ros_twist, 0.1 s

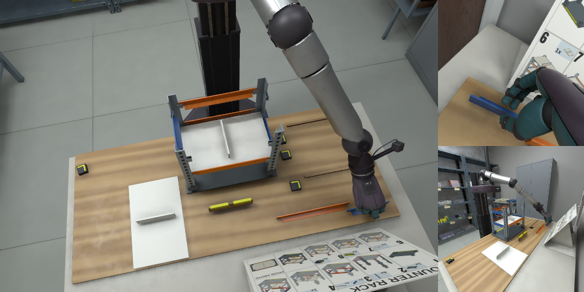R 715 313 40, 5 21 -98, 100 -1 5, 14, tips 15 33 124, 24 62 126, 7 61 125, -10 40 66, -21 39 60. Base. Camera 930 -140 992, -47 4 -88, 19 98 -5

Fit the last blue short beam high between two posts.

twist: {linear: {x: -0.003, y: 0.000, z: -0.009}, angular: {x: 0.00, y: 0.00, z: 0.00}}
gripper: {position: 0.014}
thumb: {thumb_x: 0.000, thumb_y: 0.000, thumb_z: 0.000}
index: {index_x: 0.000, index_y: 0.000, index_z: 0.000}
middle: {middle_x: 0.000, middle_y: 0.000, middle_z: 0.000}
ring: {ring_x: 0.000, ring_y: 0.000, ring_z: 0.000}
little: {little_x: 0.000, little_y: 0.000, little_z: 0.000}
cmd_vel: {linear: {x: 0.000, y: 0.000}, angular: {z: 0.00}}
